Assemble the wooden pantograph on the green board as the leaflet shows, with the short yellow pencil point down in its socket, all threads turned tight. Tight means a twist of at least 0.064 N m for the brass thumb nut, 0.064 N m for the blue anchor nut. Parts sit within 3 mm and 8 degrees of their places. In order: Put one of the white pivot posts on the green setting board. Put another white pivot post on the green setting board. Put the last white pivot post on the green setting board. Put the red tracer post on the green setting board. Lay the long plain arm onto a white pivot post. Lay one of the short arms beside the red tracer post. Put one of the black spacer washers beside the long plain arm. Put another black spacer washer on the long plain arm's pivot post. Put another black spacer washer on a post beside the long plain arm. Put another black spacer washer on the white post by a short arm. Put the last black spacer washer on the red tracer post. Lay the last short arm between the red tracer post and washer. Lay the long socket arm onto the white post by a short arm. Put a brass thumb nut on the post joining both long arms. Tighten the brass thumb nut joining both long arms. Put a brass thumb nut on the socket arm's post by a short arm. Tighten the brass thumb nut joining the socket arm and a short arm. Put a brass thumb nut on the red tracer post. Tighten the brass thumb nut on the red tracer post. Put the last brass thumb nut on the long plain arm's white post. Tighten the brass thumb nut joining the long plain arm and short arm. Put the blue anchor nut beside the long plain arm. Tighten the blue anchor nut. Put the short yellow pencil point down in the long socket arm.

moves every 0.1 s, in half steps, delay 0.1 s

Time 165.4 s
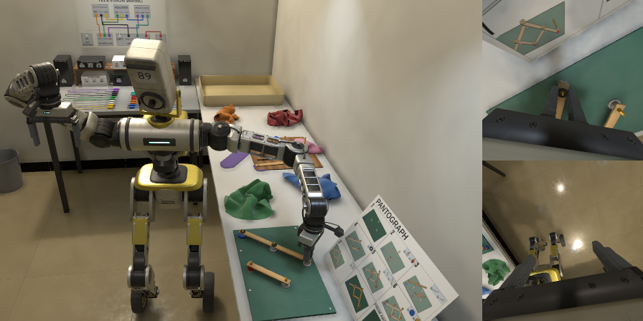C531 R367649511500600500400500496110e323627558 L568743498500600499446500416018e559681569

hold
hold
hold
L500500500502500501512
hold
L500500500
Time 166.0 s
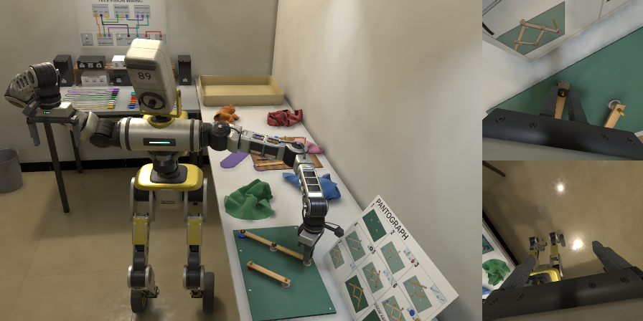C531 R367649511500600500400500496110e323627558 L568743498500600500446500416030e559681569

L500494500
L500486500
L500486500
hold
hold
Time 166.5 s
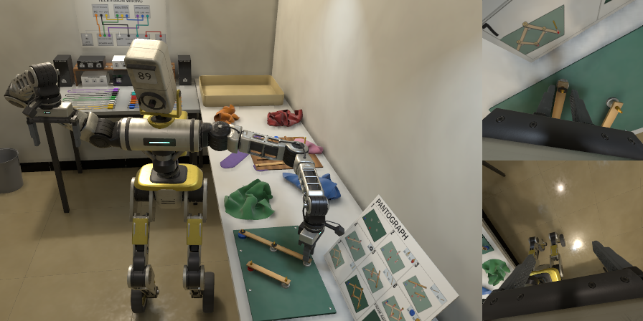C531 R367649511500600500400500496110e323627558 L568741498500600500446500416030e559680569

L502500501500500500483
hold
hold
hold
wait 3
L498504499
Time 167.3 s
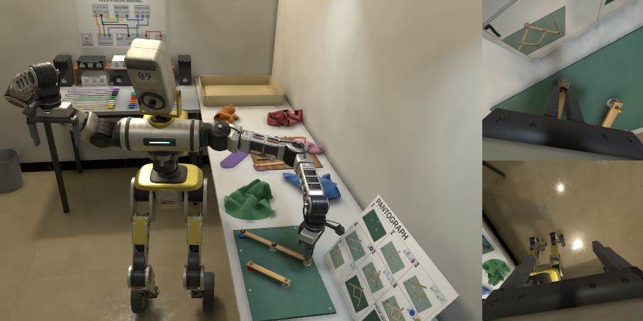C531 R367649511500600500400500496110e323627558 L568740498500600500446500416013e559680569

L498508499
L498512499
L500512500498500499500
L500510500
L500508500
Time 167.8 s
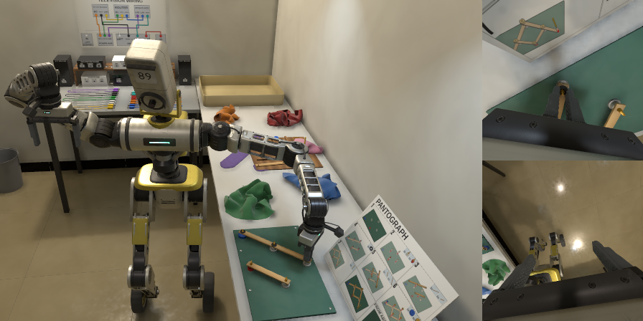C531 R367649511500600500400500496110e323627558 L568743498500600499446500416013e559681569

hold
hold
L500502500500500500517
hold
hold
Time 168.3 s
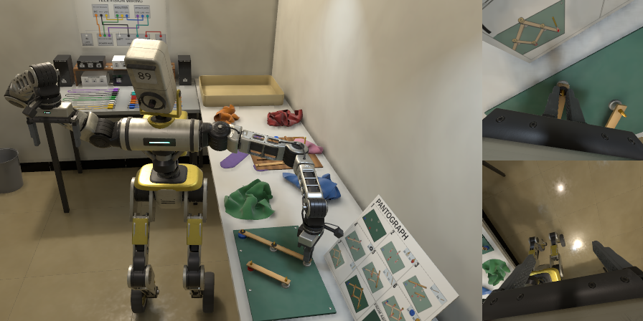C531 R367649511500600500400500496110e323627558 L568744498500600499446500416030e559681569

hold
hold
L501486498
L501464498
L500438500
L500416500
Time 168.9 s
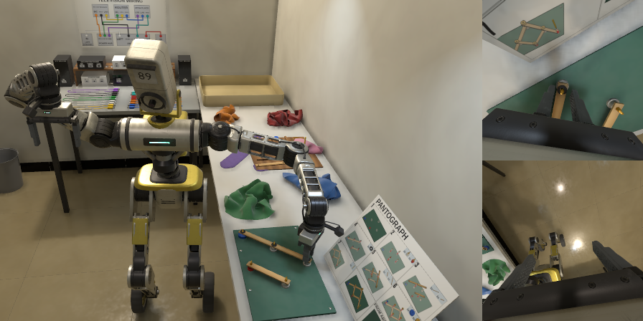C531 R367649511500600500400500496110e323627558 L568740497500600499446500416030e559680569

L500400500
L500394500
L499394504
L496396509500500500497
L495408519500492500500
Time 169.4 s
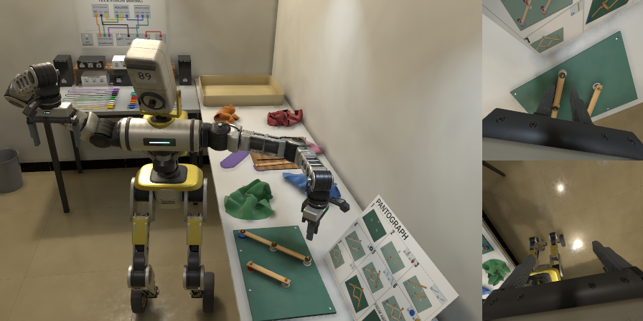C531 R367649511500600500400500496110e323627558 L568712498500600499446499416030e559675568

L490424531502482501500
L489448534502464501500
L491470529500444500500
Re501500498 L493484525500432500500e504488523
L493488525500428500500e503484525
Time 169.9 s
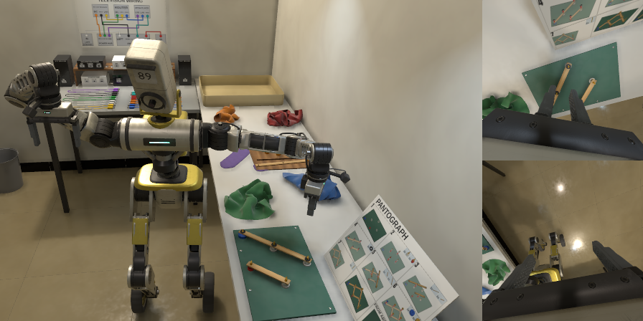C531 R367649511500600500400500496110e323627558 L566697505501600499470499405027e560673570

L492488527500428500500e503488527
L490490531499428502500e504494529
L490494531499428502500e502496529
L490496532502430501500e501496530
L492496527502442501500e501496524
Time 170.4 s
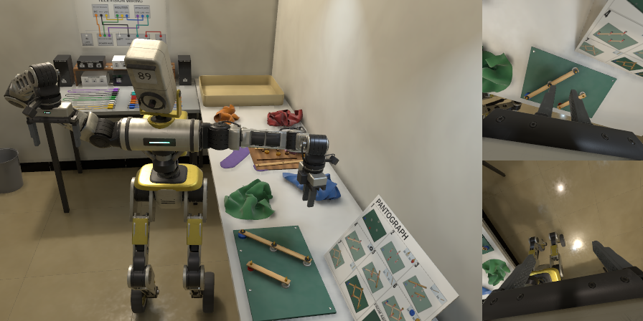C531 R367649511500600500400500496110e323627558 L563694513501600499541499409027e561670579

L494498517500464500500e501498515
L496502509500480500500e501502509
L498500506500486500500e500502504
L500498506500488500500
L499498508500488500500
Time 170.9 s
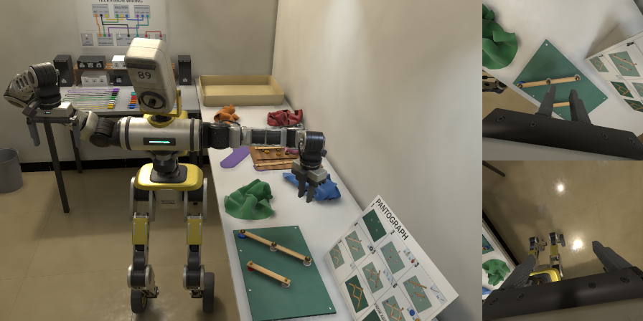C531 R367649511500600500400500496110e323627558 L562694517501600500563499423027e561670582

L499500508500486500500
L498500506499486502500
L498500506499486502500e500504504
L497500507500486500500e500504506
L497500507500486500500e500504506
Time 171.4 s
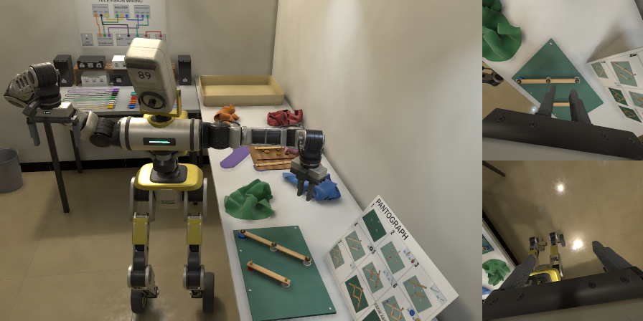C531 R367649511500600500400500496110e323627558 L561693519500600500573500431027e561671583

L499500504500490500500e499502504
Le499502502
Le498502499
Le498500499
Le498500499
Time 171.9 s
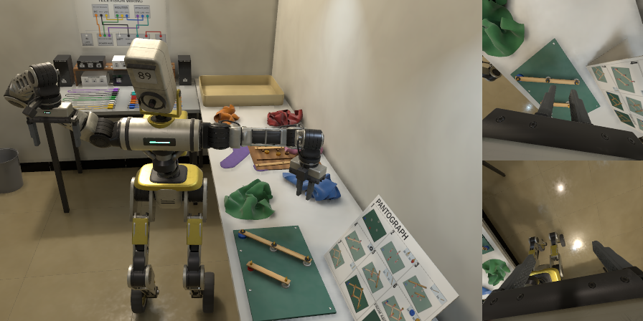C531 R367649511500600500400500496110e323627558 L561694520500600500577500437027e561671584

Le498500499
Le498502499
Le498502499
Le498500499
Le500500500
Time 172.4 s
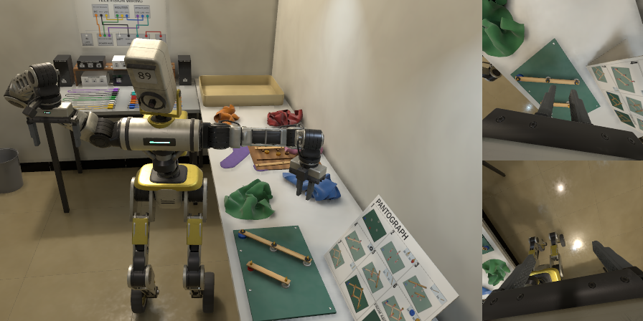C531 R367649511500600500400500496110e323627558 L561693519500600500577500437027e561671584

Le500500500
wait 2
L496504499500496500500
L492508499500490500500
L491510501500488500500
L491508501500490500500
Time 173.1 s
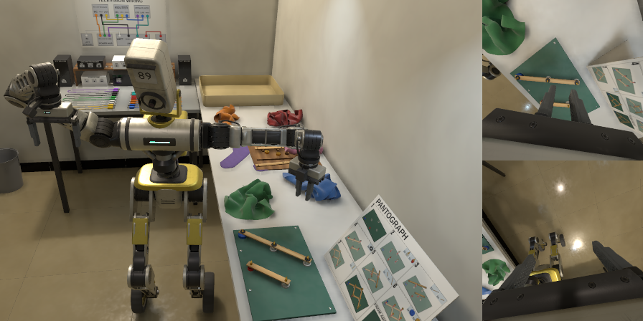C531 R367649511500600500400500496110e323627558 L560694519500600500579500439027e561671584

L489508500500490500500
L489508500500488500500
L487512499500486500500
L468528499500466500500
L448546497500440500500
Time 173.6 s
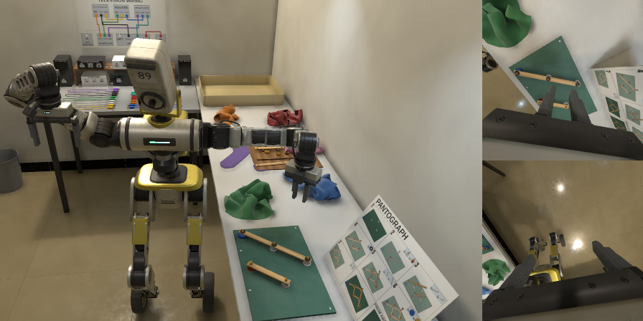C531 R367649511500600500400500496110e323627558 L557697519501600500587499451027e561672586

L437556497499428502500
L434558498499424502500
L434558498500424500500
L435554496500428500500
L448544497499440502500
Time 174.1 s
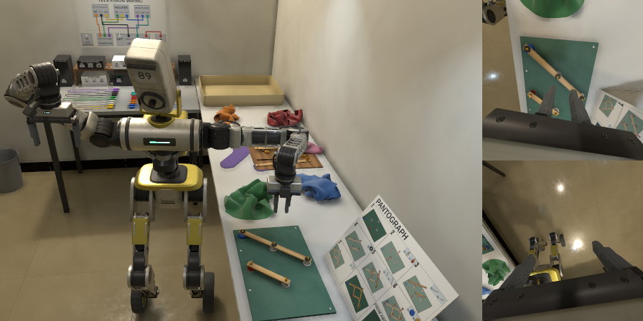C531 R367649511500600500400500496110e323627558 L540712518501600500599499515027e561672585

L464532499499456502500
L481518499500476500500
hold
hold
hold
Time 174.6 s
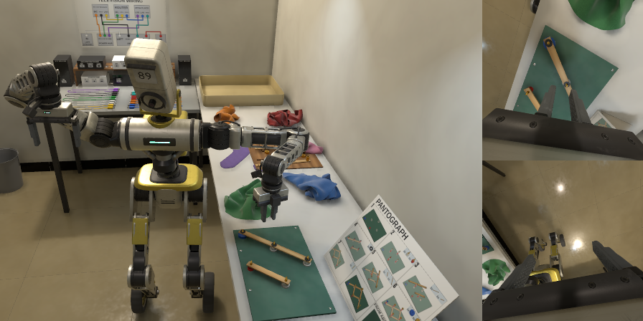C531 R367649511500600500400500496110e323627558 L533718518500600500591499540027e561673584

hold
B500500501
B500500510
B500500525
L501500503 B500500538
R503500499 B500500540
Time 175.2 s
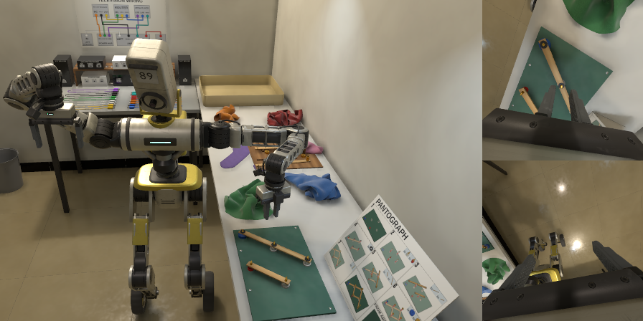C531 R371649508500600500400500491110e324627554 L537718523500600500589499545027e562673588

B500500529
B498500512
R497500501 L497500497 B492500501
B481500498
B469500499
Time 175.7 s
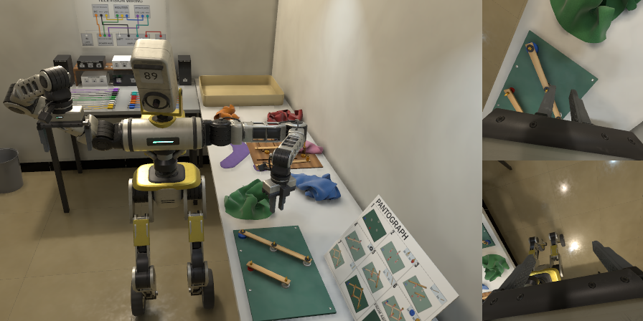C531 R377649507500600500401500484110e327627549 L541718533500600501586499551027e561672602

B458500500
B449500500
B442500500
B437500500
B434500500
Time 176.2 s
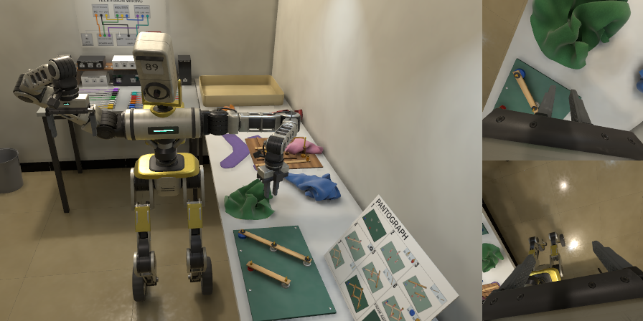C531 R373649532500600500401500484110e324627569 L537718558500600500586499551027e558673622

B433500500
B434500500
B437500500
B442500500
B449500500
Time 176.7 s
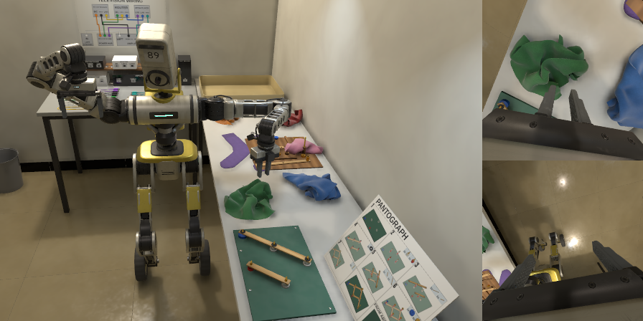C531 R368649567500600500401500484110e319627604 L531718592500600500586500551027e553673657

B458500500
B468500500
B479500500
B490500500
B498500506
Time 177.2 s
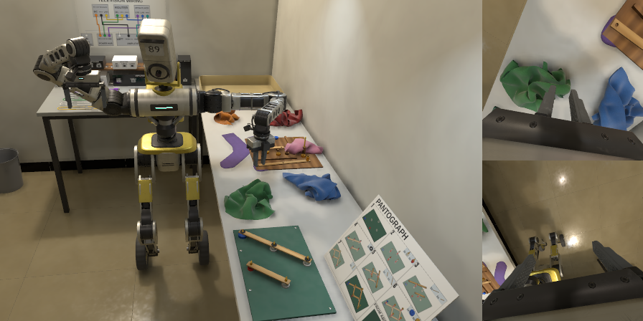C531 R365649585500600500401500484110e315627625 L529718610500600500586500551027e549673678

B501500518
B501500533
R502500501 L503500503 B500500547
B499500558
R503500499 L501500503 B499500567
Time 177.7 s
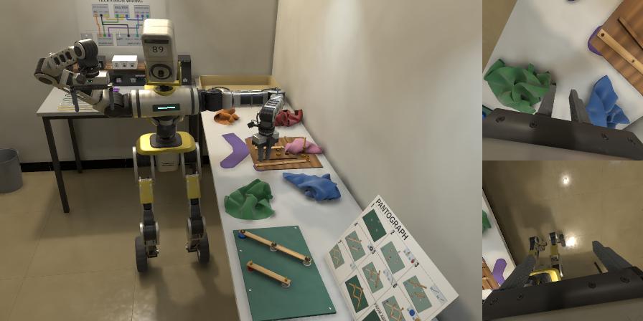C531 R375649579500600500404500474110e320627616 L536718623500600500580499560027e549673690

B500500572
B500500573
B500500571
B500500566
B500500558
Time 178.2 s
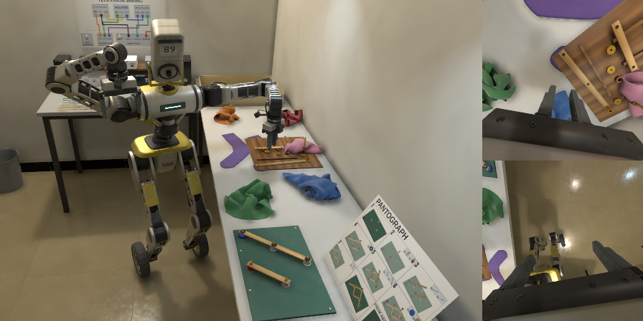C531 R405649571500600500415500447110e343627589 L546718659500600500560500580027e538673729

B500500546
B500500533
R498500499 B500500518
R498500499 L499500497
L500500496
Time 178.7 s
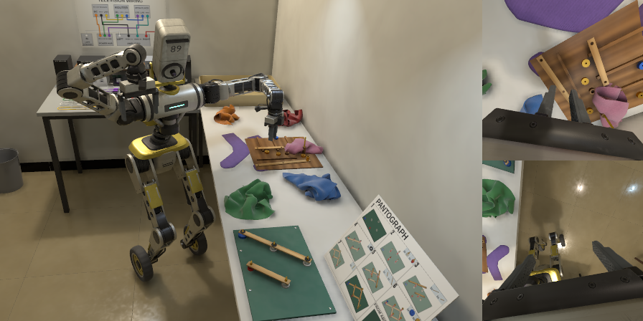C531 R416649570500600500421500439110e353627582 L547718672500600500551500586027e532673742

R498500499
hold
hold
L499500515500484500500
L499500530500466500500
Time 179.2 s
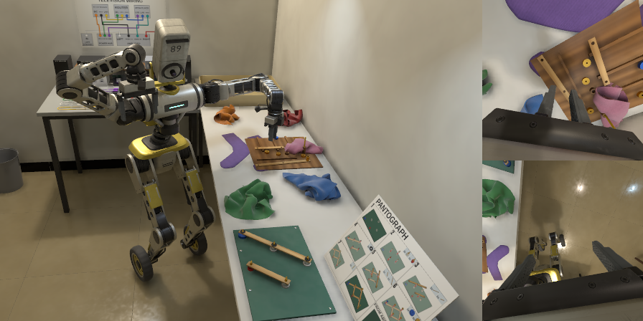C531 R416649570500600500421500439110e353627582 L547718672500600500550500586027e532673741

L499500547500448500500
L499500558500434500500
L497500563500428500500
L497500563500428500500
L499500564500428500500
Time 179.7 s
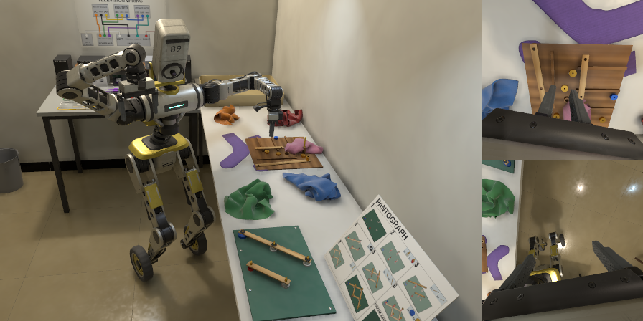C531 R416649570500600500421500439110e353627582 L546718686500600500498500600027e524674752

L499500564500428500500e453514540
L499500564500426500500e451516539
L497500563500426500500e450512536
L497500563500428500500e448506534
L499500564502428501500e449496532
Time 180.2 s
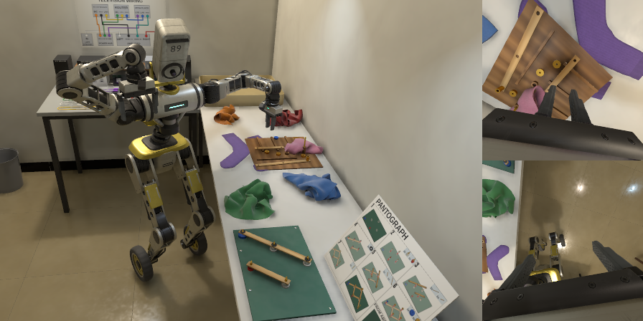C531 R416649570500600500421500439110e353627582 L546718703500600500435500576027e511677763

L499500564502428501500e451486526
L500500562500428500500
L500500562500428500500
L500500562500428500500e451480522
L506502558500428500500e458476514
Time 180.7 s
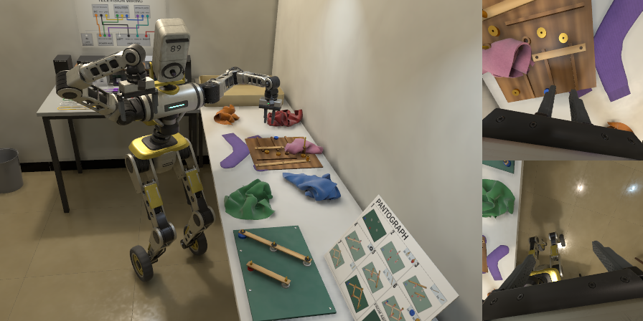C531 R416649570500600500421500439110e353627582 L545718719500600500402500519027e497675770

L516504553498432499500e468486511
L542510553489456500500e483506506
L567516554477484498500e498516499
L587522546472500496500e515524495
L595526532471506493500e537526486
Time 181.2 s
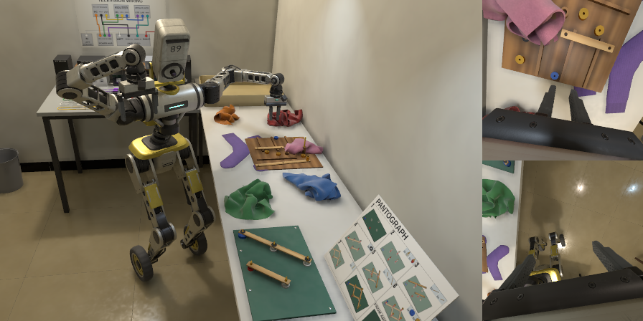C531 R416649570500600500421500439110e353627582 L558721735502599485402499480027e491675772

L599536510462512492500
L598544490453516493500
L591548475449518493500
L581548467451516494500
L565538469460514493500e570522452
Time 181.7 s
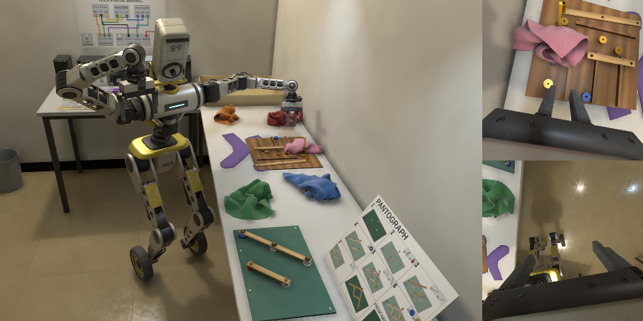C531 R416649570500600500421500439110e353627582 L581732734503587450400498491027e505681766

L549526478471510493500e558518456
L528512487484506496500e535506471
hold
hold
hold
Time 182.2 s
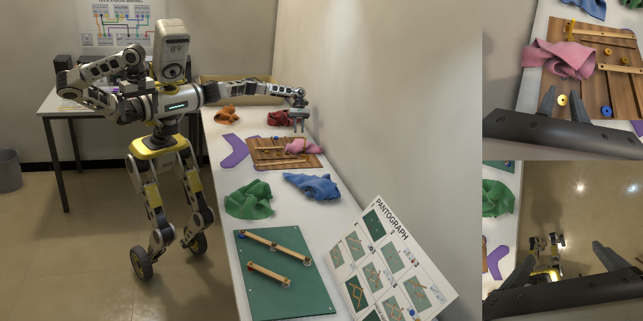C531 R416649570500600500421500439110e353627582 L589736730502576436400500497027e517684757

L499508487494500500500
L496516471485500499500
L496520466484500498500
L496516471485500499500
L498508482
